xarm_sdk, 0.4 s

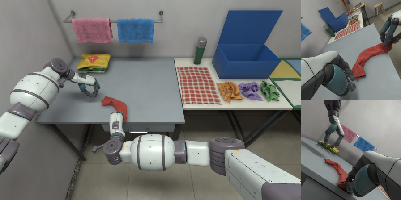R 589 181 824, 63 1 -78, 78 3 63, 0, tips 21 45 153, 30 64 155, 6 62 153. L 749 366 873, 0 1 -100, -42 91 1, 4, tips 21 -46 153, 30 -70 154, 6 -70 154. Base. Head 0 49. Camera 111 0 1542, 66 0 -75, 0 -100 0
right.set_servo_cartesian([588.5, 181.0, 824.0, 140.9, 0.7, 91.7])
right.set_gripper_position(0)
right.move_thumb(21.5, 44.9, 153.2)
right.move_index(30.1, 63.6, 154.9)
right.move_middle(5.7, 62.0, 153.2)
left.set_servo_cartesian([749.1, 365.7, 872.7, 179.4, 0.0, -155.2])
left.set_gripper_position(32)
left.move_thumb(21.0, -45.6, 153.2)
left.move_index(29.8, -70.4, 154.1)
left.move_middle(5.7, -70.4, 154.3)
base.move(0.0, 0.0, 0.0)
head.move(-0.1, 48.6)

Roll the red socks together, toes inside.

right.set_servo_cartesian([599.8, 180.3, 831.7, 157.9, 0.4, 91.9])
right.move_thumb(23.3, 60.6, 148.0)
right.move_index(29.1, 51.2, 149.8)
right.move_middle(5.9, 60.0, 152.2)
left.set_servo_cartesian([749.1, 365.7, 872.6, 179.4, 0.0, -155.2])
left.move_thumb(21.8, -45.1, 153.2)
left.move_index(29.8, -70.5, 154.1)
left.move_middle(5.7, -70.5, 154.3)
base.move(-0.1, 0.1, 0.0)
